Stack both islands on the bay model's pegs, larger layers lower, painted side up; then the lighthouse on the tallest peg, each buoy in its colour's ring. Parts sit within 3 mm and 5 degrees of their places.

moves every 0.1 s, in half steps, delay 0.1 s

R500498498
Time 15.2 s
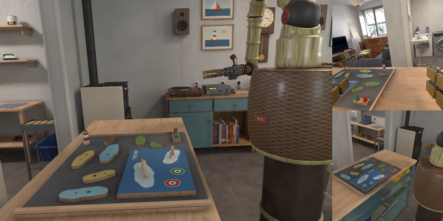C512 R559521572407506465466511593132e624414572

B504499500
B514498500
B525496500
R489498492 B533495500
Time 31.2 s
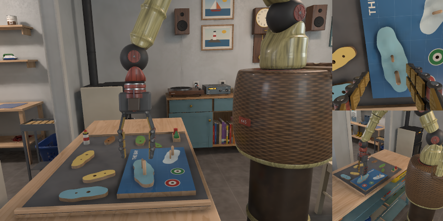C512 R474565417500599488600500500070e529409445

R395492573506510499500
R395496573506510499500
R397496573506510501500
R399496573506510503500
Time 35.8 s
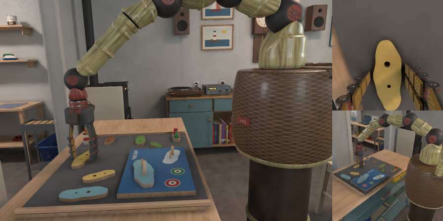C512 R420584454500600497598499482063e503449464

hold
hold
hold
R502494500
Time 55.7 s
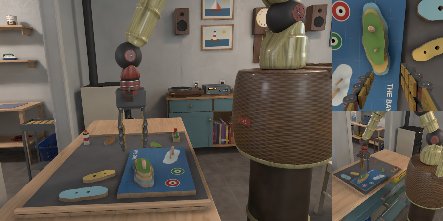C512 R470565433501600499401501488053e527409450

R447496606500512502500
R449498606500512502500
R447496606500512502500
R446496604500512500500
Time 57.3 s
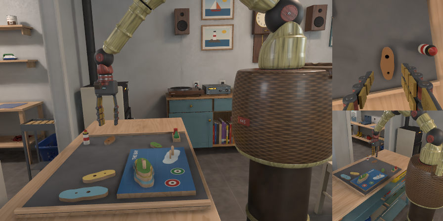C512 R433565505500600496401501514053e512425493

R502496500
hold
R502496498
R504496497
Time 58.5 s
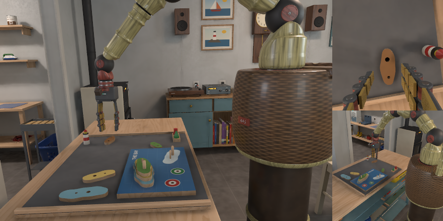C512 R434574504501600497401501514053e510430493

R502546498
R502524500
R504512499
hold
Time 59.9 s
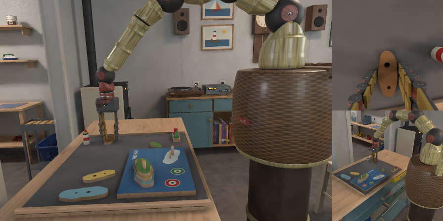C512 R434584504500600497401501514038e508440493

hold
hold
hold
R502492498
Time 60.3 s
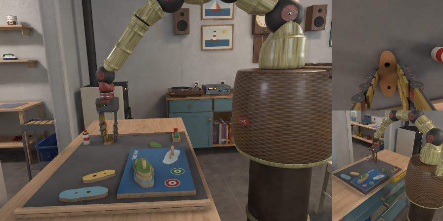C512 R434584504500600497401501514036e508440493

R502486498
R502472498
R504454497
R512434483500496500500
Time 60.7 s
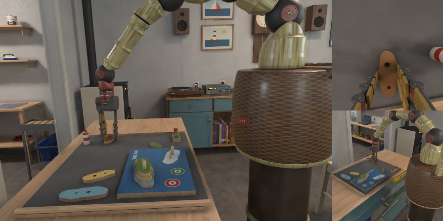C512 R434581504500600497401501514035e508438493

R526420459500494500500
R539424433500492500500
R550442412500490498500
R556466399500488498500
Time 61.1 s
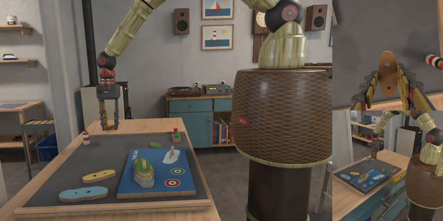C512 R438567496499600497401500510035e513422488

R557482395498488498500
R559492395498488498500
R559494395498488500500
R561496395500488500500
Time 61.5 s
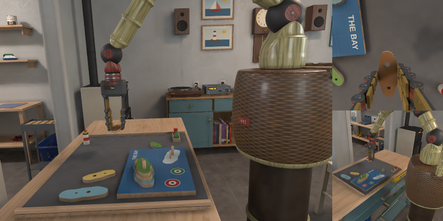C512 R449562474500600497400500501035e519413475

R561496395500488500500
R561498393498488498500
R559498393498488498500
R559498395498488500500
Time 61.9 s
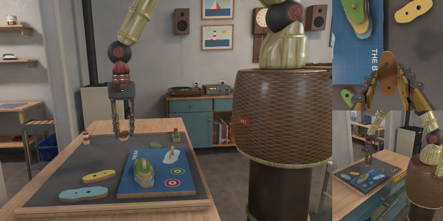C512 R461562451500600497400500492035e524408462

R559498395498488500500
R558498399498490500500
R554500402498492500500
R545504419498494500500
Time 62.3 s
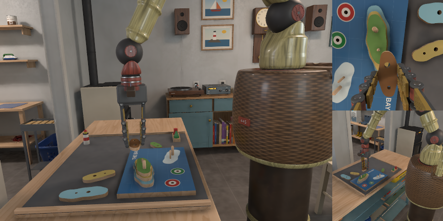C512 R473562428501600498401500484035e530406448

R532508446498496498500
R518506472
hold
hold
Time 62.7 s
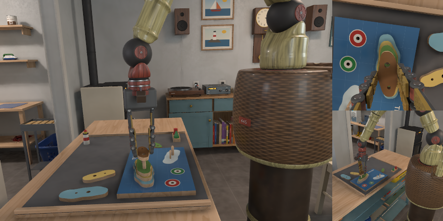C512 R480564414501600498402501480035e532406440

hold
hold
hold
hold
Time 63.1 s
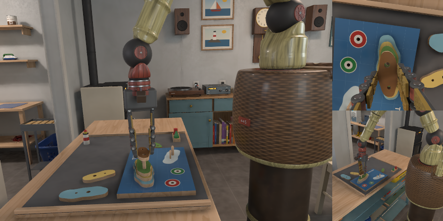C512 R480564415502600497402501481035e532406440

hold
hold
R499496506
hold
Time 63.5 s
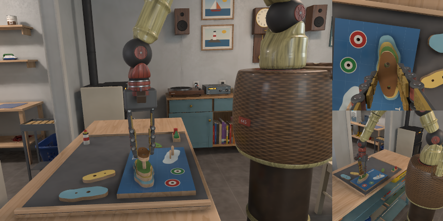C512 R480564414502600497402501481035e532406440

hold
R502498502
hold
R502500502
R502504502
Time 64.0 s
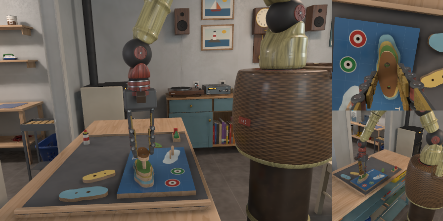C512 R480564415502600497402501481035e532406440

R502506502
R500506502
R500504502500500502500
R502506502
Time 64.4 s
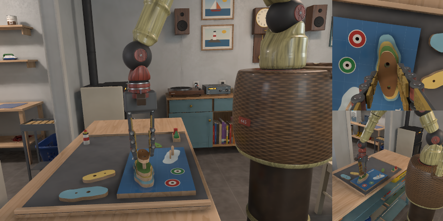C512 R480566415502600497402501481035e531408440

R502506502
R501506504
R501506504
R502508502
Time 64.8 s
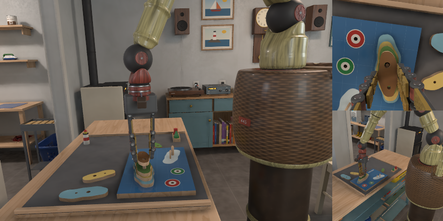C512 R480568415501600497402500481035e531409440

R500506502
R502506502
R502506502
R502506502
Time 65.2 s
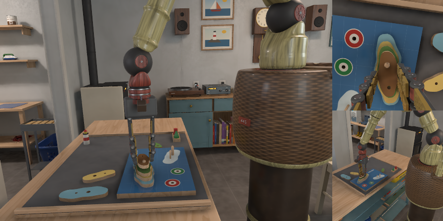C512 R480570415501600497402500481035e530411439

R502506502
R502506502
R502504502
hold
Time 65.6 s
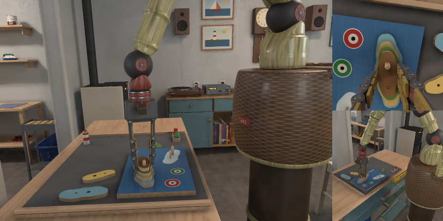C512 R480572415501600497402500481035e529412439

hold
R502498502500500500530
hold
hold
hold
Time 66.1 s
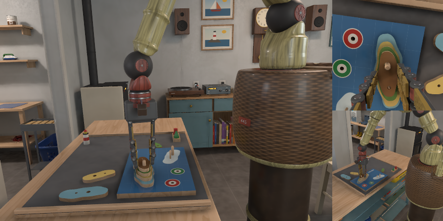C512 R480573415501600497402501481036e529413439

hold
hold
hold
hold
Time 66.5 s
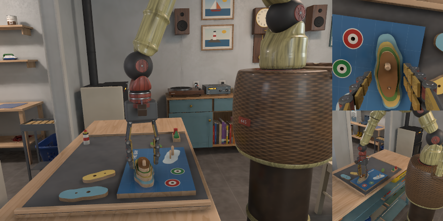C512 R480573415501600497402500481065e529413439

R500490502500498500500
R498474502500496500500
R490458497500486502500
R474454486499464504500
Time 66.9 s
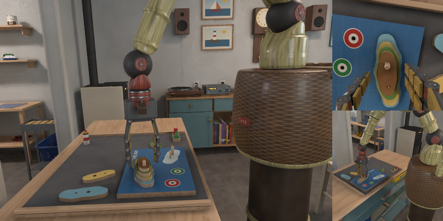C512 R480571415501600497402500479066e530411439

R457460474501444506500
R448474469501434508500
R446484468501432508500
R447492473503432508500
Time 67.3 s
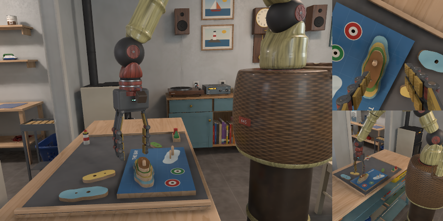C512 R471563410498600497416497445066e531409438

R449494473503432508500
R453496474505432511500
R453498472505432511500
R449502471505432509500
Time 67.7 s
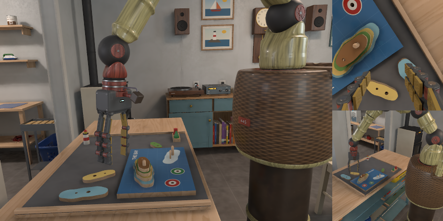C512 R460563403493600498454495411066e528413435

R445508470507434509500
R445522470507436509500
R455530474505446507500
R472536484503468504500
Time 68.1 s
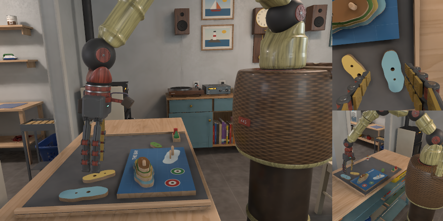C512 R448566396489599498503498400066e524422431

R489530494501488504500
R500514500
hold
hold
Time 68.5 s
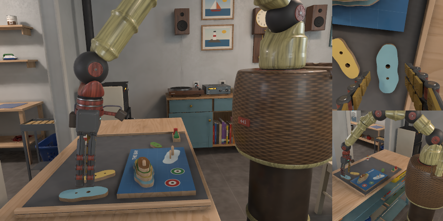C512 R444572394487599498517501402066e521429429

R501498504
hold
hold
R500506502
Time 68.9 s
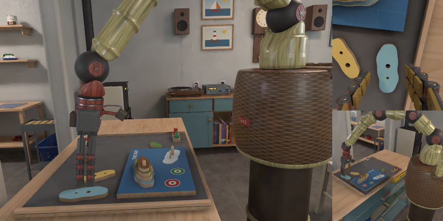C512 R444572394487599498517501401066e521429429

R500516502
R497530504
R496538503
R497536504
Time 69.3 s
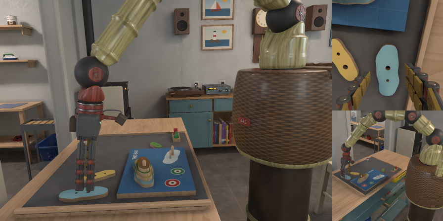C512 R443576394487599498517501401066e520432429

R500524502
R502512502
R502504502
R502500502
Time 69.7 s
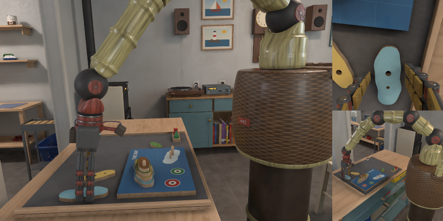C512 R443583394487599498517501401066e519438428

hold
hold
R502498502498500500472
hold
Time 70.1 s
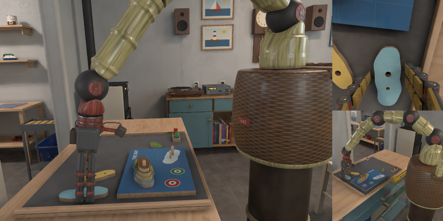C512 R443583394487599498517500401066e518438428

hold
hold
hold
R501496504
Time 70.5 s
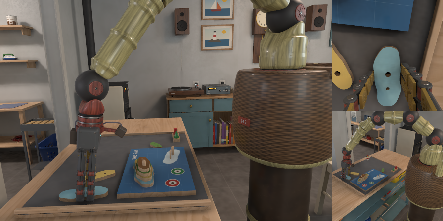C512 R443583394487599497517500401050e518438428

hold
hold
R502492502
R502484502
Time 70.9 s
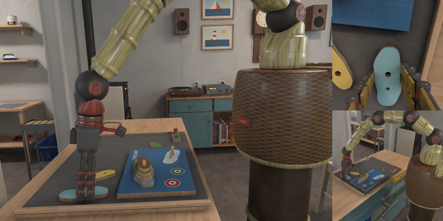C512 R443583394487599497517500401049e518438429

R504468503500496500500
R505448507500492500500
R521432523500484500500
R548426547500470500500
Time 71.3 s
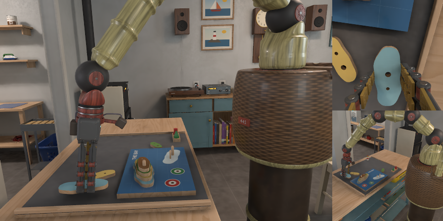C512 R444576395487599497521500402049e520433429

R570436568500458500500
R584454582500452500500
R591476589502448498500
R591490591502444498500
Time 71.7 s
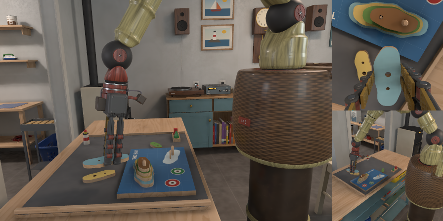C512 R459564409487599492551500414049e527414438

R591498591502444498500
R593500591502444498500
R593498591502444498500
R593500591500446498500
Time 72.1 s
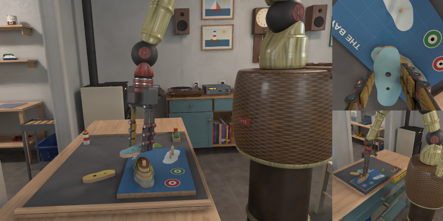C512 R479564428492599489581500442049e534404450

R591504589500452500500
R589510587502458500500
R573516570502468498500
R548522545502482498500
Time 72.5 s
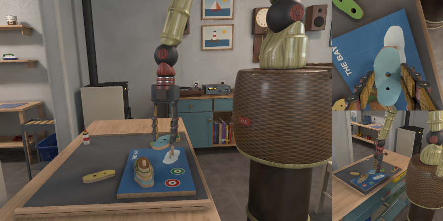C512 R498565446496599486596500472049e543401462

R525520524
hold
hold
hold
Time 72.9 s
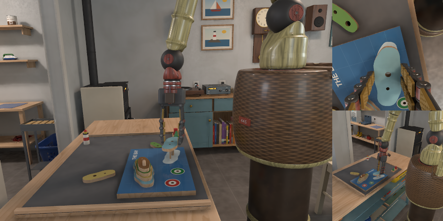C512 R502569450497599487597500477049e544403465

hold
hold
hold
R502498500
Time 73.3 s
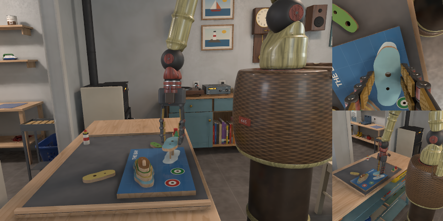C512 R503569450497599487597500477049e544403465

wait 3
R502498500
R502504500498500500500e486510498
R502508500
R502508500
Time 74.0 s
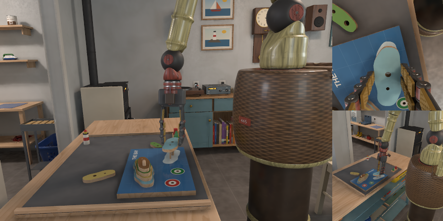C512 R503570450497599486597499477049e544403465

R504506501
R504506501500498500500
R502506502
R502508502
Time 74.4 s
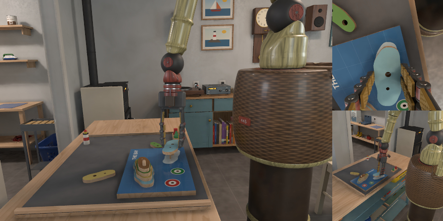C512 R503572450497599486597499478049e543405465

R502508500
R502506500
R502506500
R502506500
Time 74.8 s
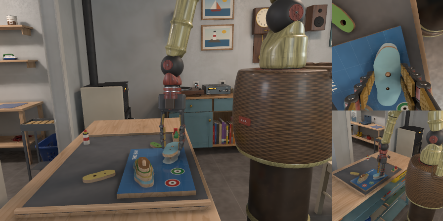C512 R503574450497599486597499478049e542407465

R502508502
R502508502
R502506500
R502506500
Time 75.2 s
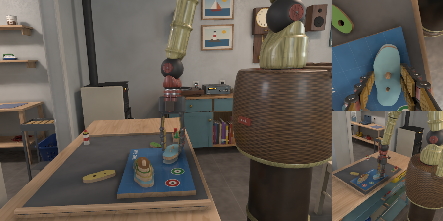C512 R503576450498599486597499478049e541409465

R502506500
R502508500
R504506503
R502506502
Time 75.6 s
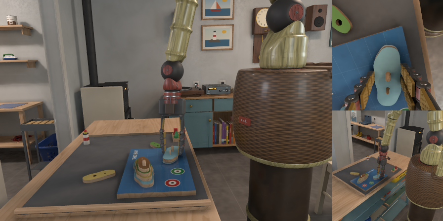C512 R503579450497599486597499478049e541411465

R502504500
hold
hold
R502498500500500500510
hold
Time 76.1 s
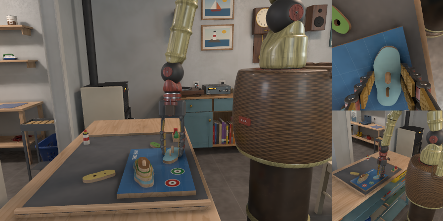C512 R503580450497599486597499478049e540412465

hold
hold
hold
hold
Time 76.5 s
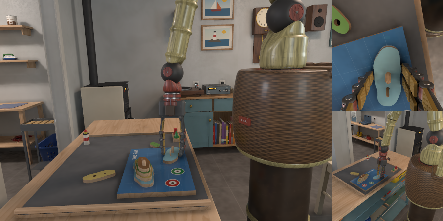C512 R503580449498599486597499478058e540412464

hold
R502482500500502500500
R500462500500504500500
R474446486500514500500
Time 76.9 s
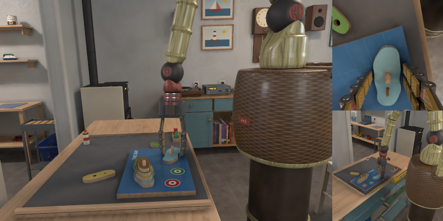C512 R503579449498599486597499477059e540411464

R442438466500526500500
R412450450500538500500
R397468442500546500500
R391484437500552500500
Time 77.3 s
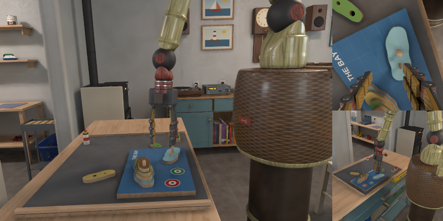C512 R491567443495599487592500460059e537403460

R391490437500554500500
R393496439498554500500
R391498439498552502500
R395504441500548502500
